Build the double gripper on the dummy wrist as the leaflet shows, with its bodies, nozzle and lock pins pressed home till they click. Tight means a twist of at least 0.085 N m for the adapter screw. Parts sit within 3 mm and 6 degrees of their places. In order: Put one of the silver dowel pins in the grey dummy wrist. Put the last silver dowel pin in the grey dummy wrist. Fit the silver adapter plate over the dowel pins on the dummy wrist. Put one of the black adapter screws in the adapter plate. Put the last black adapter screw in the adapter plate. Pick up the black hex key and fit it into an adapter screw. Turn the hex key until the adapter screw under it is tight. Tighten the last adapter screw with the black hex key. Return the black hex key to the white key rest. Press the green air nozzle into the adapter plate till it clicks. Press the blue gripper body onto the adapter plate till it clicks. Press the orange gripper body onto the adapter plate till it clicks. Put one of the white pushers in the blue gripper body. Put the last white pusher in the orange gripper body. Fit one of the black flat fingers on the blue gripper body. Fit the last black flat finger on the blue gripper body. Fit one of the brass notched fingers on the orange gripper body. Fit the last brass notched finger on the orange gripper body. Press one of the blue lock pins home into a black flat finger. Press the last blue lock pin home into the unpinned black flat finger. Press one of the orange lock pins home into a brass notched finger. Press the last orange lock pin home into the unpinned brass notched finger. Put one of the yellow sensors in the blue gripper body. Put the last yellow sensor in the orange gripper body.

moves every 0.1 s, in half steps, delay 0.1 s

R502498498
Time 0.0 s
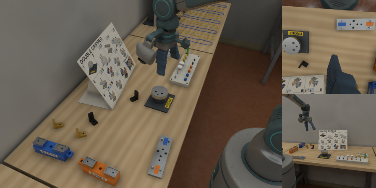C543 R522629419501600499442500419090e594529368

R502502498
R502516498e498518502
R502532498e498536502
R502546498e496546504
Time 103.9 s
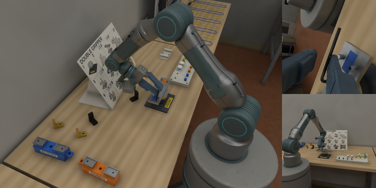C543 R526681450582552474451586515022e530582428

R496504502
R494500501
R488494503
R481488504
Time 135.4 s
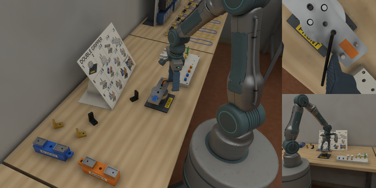C543 R544684473499600500488500599072e577553414

R469498429
R446498440
R428498459
R414498491
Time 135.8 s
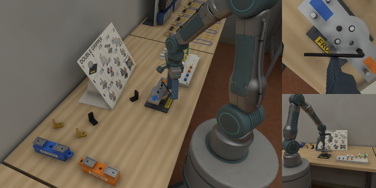C543 R538684459500600500488500599072e577551406

R411498523
R428498553
R451498571
R480496576
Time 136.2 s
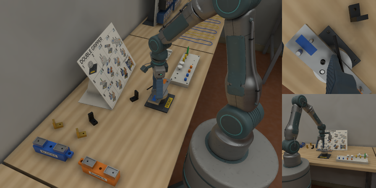C543 R521684462501600500488500599072e568554412

R503498573
R531498567
R554498560
R575496538
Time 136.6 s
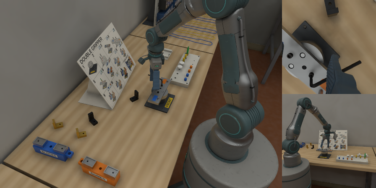C543 R520684478500600499488501599072e565558421

R585496511
R587496472
R578498441
R552498425
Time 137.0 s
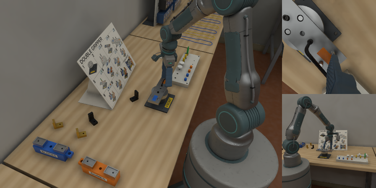C543 R537684481499600499488501599072e573556420

R524498424
R495498425
R475498427
R450498437
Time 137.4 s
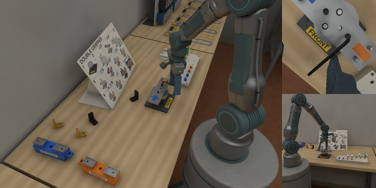C543 R543684464500600500488500599072e578551408

R430498455
R415498486
R412498517
R425498549
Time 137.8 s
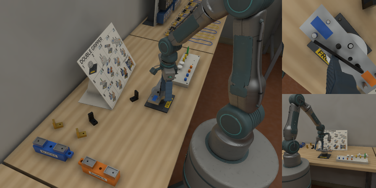C543 R528684458501600500488500599072e571553409

R445498567
R473498550
hold
R500496500
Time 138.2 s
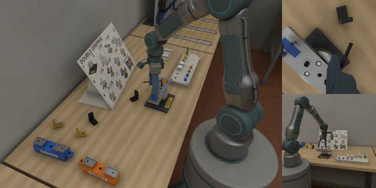C543 R518684468501600499488501599072e565556416

hold
hold
R502498522
R505498547
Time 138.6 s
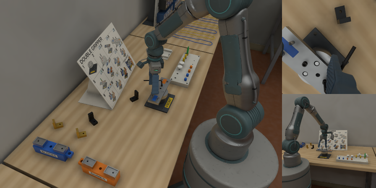C543 R518684469500600500488500599072e565556417

R526498565
R548498565
R574496546
R589498519
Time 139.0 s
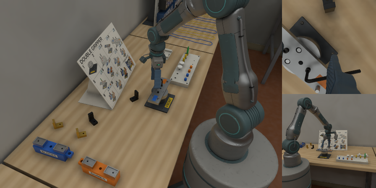C543 R522684480500600499488501599072e566558422

R593496477
R584498444
R558498423
R526498420
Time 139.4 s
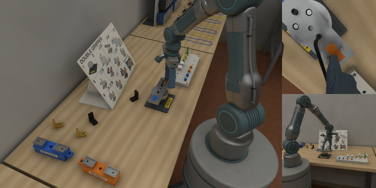C543 R540684478499600499488500599072e575554418

R494498421
R470498423
R446498436
R428498457
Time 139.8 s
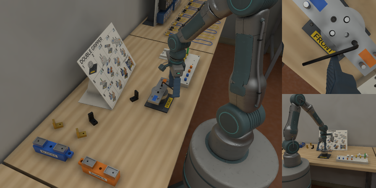C543 R540684460500600500488500599072e577551406

R421498486
R423498510
R436498534
R451498545
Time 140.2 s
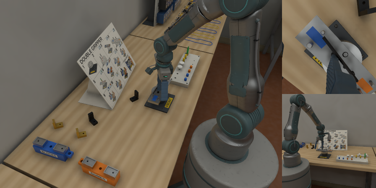C543 R526684458501600500488500599072e571552409

R471496545
R482496538
R491498525
R495498512
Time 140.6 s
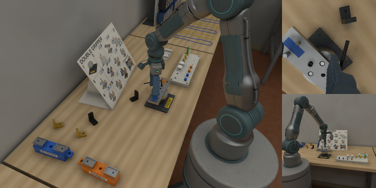C543 R519684466501600499488501599072e565556415

hold
hold
R498490498
R499484492
